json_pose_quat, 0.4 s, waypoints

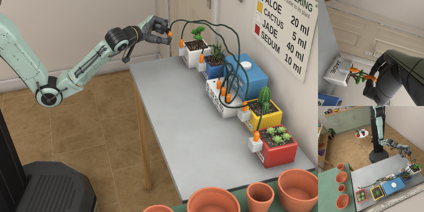R 683 264 165, 93 18 -32, -13 98 18, 3, tips 25 38 129, 25 67 131, 8 55 75, -13 52 67. Camera 792 -1160 907, -10 79 -61, 99 9 -5
{"arm": {"position": [0.683, 0.264, 0.165], "rotation": [0.573, -0.001, 0.812, 0.111], "gripper": 0.003, "thumb": [0.025, 0.038, 0.129], "index": [0.025, 0.067, 0.131], "middle": [0.008, 0.055, 0.075], "ring": [-0.013, 0.052, 0.067]}}

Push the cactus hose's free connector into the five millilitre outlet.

{"arm": {"position": [0.710, 0.227, 0.169], "rotation": [0.638, -0.073, 0.766, 0.010], "gripper": 0.000, "thumb": [0.025, 0.050, 0.124], "index": [0.027, 0.056, 0.125]}}
